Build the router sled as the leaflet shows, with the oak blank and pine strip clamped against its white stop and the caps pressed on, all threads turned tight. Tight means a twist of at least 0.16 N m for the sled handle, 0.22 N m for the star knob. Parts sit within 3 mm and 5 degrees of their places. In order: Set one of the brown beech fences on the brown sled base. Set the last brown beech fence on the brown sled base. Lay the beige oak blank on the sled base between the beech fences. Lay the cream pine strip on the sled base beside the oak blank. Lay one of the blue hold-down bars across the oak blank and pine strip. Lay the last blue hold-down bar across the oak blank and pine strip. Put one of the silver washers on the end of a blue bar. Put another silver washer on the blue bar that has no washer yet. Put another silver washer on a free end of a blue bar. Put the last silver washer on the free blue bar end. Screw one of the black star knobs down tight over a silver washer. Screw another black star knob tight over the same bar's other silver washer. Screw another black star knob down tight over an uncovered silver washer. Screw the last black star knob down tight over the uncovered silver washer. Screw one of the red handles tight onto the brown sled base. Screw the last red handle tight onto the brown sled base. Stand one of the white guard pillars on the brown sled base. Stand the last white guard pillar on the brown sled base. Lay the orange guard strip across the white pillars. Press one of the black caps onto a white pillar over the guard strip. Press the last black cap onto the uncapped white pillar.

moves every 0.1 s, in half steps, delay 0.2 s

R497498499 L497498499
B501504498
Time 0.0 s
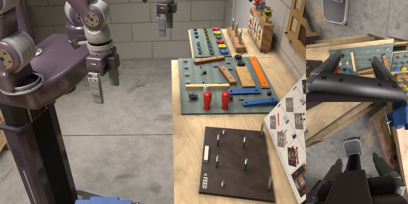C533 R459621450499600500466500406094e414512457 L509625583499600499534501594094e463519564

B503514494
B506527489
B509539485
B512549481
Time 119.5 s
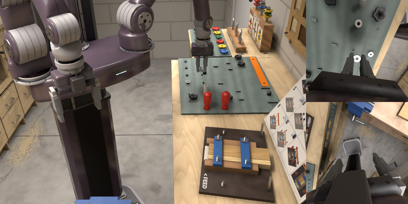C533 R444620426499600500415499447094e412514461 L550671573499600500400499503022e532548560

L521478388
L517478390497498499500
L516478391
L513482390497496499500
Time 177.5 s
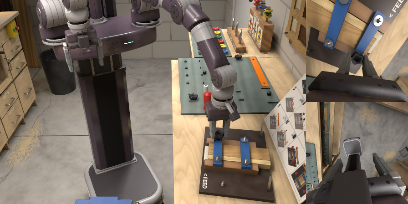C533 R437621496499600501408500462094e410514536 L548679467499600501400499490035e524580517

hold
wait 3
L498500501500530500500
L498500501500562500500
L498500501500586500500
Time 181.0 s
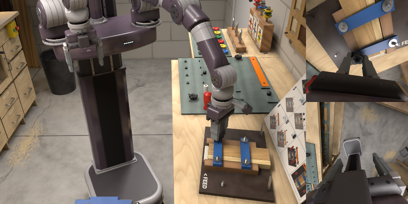C533 R437621496499600501408500462094e410514536 L548679467499600501426500433035e524581517

hold
L498500501500500500514
hold
hold
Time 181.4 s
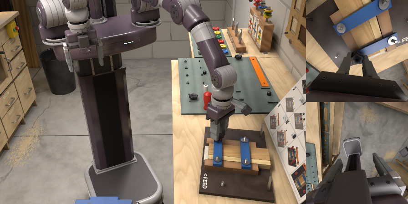C533 R437621496499600501408500462094e410514536 L548679467499600501424500434048e524581517

hold
L499498503500484500500
L499496503500458500500
L499496503499430498500
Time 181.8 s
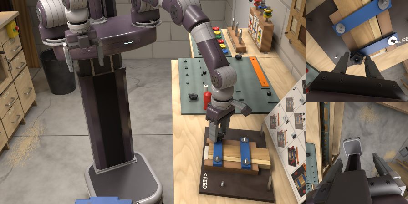C533 R437621496499600501408500462094e410514536 L548679467499600501428500431049e524581517

L498498501499408498500
L498498501500396500500
L498496501500392500500
L499498503500392500500
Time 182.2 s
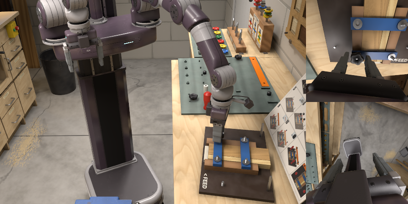C533 R437621496499600501408500462094e410514536 L548679467499600501484501401049e524581517

L499498503500392500500
L499498503500390500500
L498498501500392500500
L498498501500392500500
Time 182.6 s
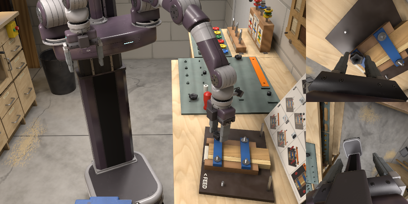C533 R437621496499600501408500462094e410514536 L548679467499600501562501422049e524581517

L498498501500392500500
L499498503500392500500
L499498503500392500500
L499498503500392500500
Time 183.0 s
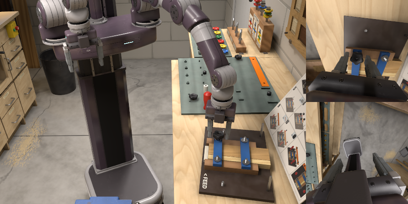C533 R437621496499600501408500462094e410514536 L548679467499600501600501492049e524581517

L498498501500392500500
L498498501500392500500
L497498504500392500500
L497498504500392500500
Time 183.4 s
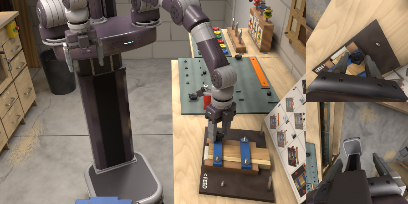C533 R437621496499600501408500462094e410514536 L548679467499600501573500568049e524581517

L498496501500392500500
L498496501499392498500
L499498503499392498500
L499498503500392500500
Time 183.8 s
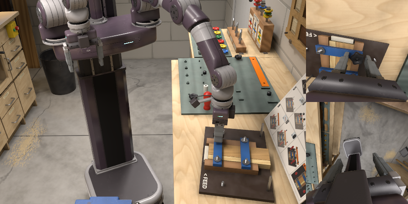C533 R437621496499600501408500462094e410514536 L548679467500600501500499600049e523580517

L500498500500392500500
L498498501500402500500
L499498503500418500500
L499498503499446498500
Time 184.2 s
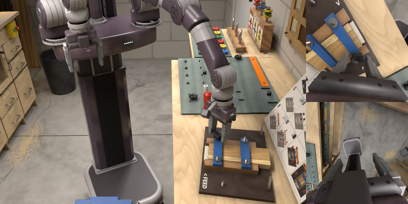C533 R437621496499600501408500462094e410514536 L548679467499600501429499570049e524581517

L498498501499476498500
L498498501500494500460
L498498501500502500460
L499498503500502500465
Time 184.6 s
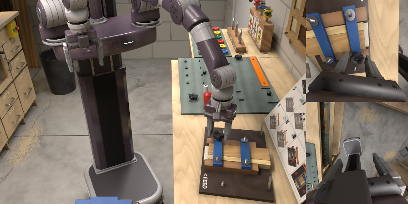C533 R437621496499600501408500462094e410514536 L548679467500600501413499550035e524581517

hold
hold
hold
L499500503500526500500
L499504503500556500500
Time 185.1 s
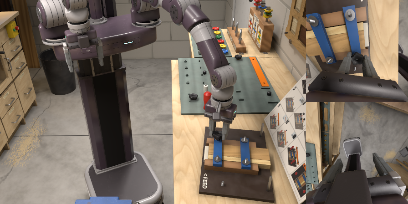C533 R437621496499600501408500462094e410514536 L548679467500600501414499551035e524581517

L499504503500580500500
L499504503500598500500
L499504503500606500500
L499504503500606500500
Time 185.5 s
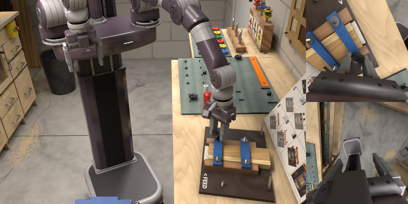C533 R437621496499600501408500462094e410514536 L548679467500600501455499589035e524581517

L501504502501604502500
L501504502501604502500
L500504500500606500500
L500504500500608500500
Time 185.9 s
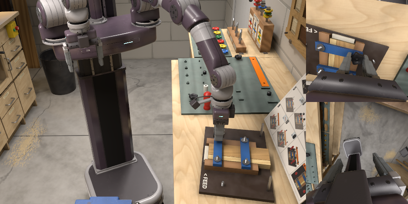C533 R437621496499600501408500462094e410514536 L548679467500600501531500595035e524581517

L500504500501606502500
L500504500502604499500
L500504500500588500500
L500504500500568500500
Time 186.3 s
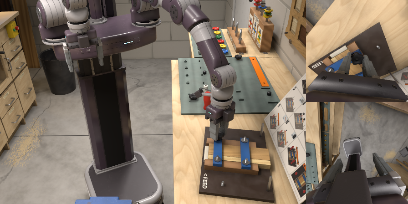C533 R437621496499600501408500462094e410514536 L548679467499600501590500544035e524581517

L500504500500540500500
hold
hold
L498504501502524499500
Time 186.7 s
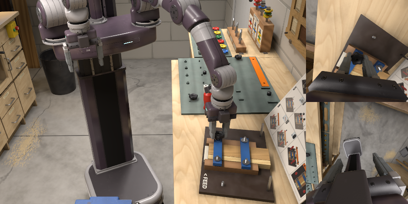C533 R437621496499600501408500462094e410514536 L548679467499600501599501513035e524581517

L497504499502550499500
L497504499500572500500
L497504499500588500500
L497504499500596500500
